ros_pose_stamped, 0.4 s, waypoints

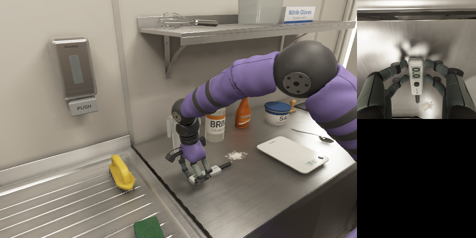R 256 -492 26, -18 0 -98, 1 -100 0, 35, tips 18 -27 146, 18 24 145, -18 25 145, -18 -25 145. Camera 634 21 527, -47 -78 -41, -85 53 -2
pose: {position: {x: 0.2562, y: -0.4916, z: 0.0255}, orientation: {x: -0.996, y: -0.006, z: 0.090, w: 0.001}}
gripper: {position: 0.0346}
thumb: {thumb_x: 0.0184, thumb_y: -0.0265, thumb_z: 0.1456}
index: {index_x: 0.0184, index_y: 0.0240, index_z: 0.1454}
middle: {middle_x: -0.0184, middle_y: 0.0250, middle_z: 0.1454}
ring: {ring_x: -0.0184, ring_y: -0.0250, ring_z: 0.1454}

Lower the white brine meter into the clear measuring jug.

pose: {position: {x: 0.2558, y: -0.4908, z: 0.0212}, orientation: {x: -0.996, y: -0.006, z: 0.089, w: 0.000}}
gripper: {position: 0.0143}
thumb: {thumb_x: 0.0184, thumb_y: -0.0105, thumb_z: 0.1419}
index: {index_x: 0.0184, index_y: 0.0052, index_z: 0.1398}
middle: {middle_x: -0.0184, middle_y: 0.0059, middle_z: 0.1398}
ring: {ring_x: -0.0184, ring_y: -0.0059, ring_z: 0.1398}
